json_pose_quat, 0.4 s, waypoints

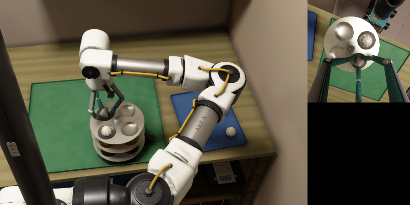R 491 -89 156, 0 0 -100, 8 100 0, 30, tips 0 -21 199, 18 10 199, -20 11 199. Base. Camera -328 -182 1164, 64 -6 -76, -8 -100 1
{"arm": {"position": [0.491, -0.089, 0.156], "rotation": [0.002, 0.042, 0.999, 0.000], "gripper": 0.030, "thumb": [0.000, -0.021, 0.199], "index": [0.018, 0.010, 0.199], "middle": [-0.020, 0.011, 0.199]}, "base": [0.000, 0.000, 0.000]}

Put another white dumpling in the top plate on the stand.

{"arm": {"position": [0.493, -0.105, 0.189], "gripper": 0.036, "thumb": [0.000, -0.025, 0.199], "index": [0.023, 0.012, 0.199], "middle": [-0.023, 0.013, 0.199]}}
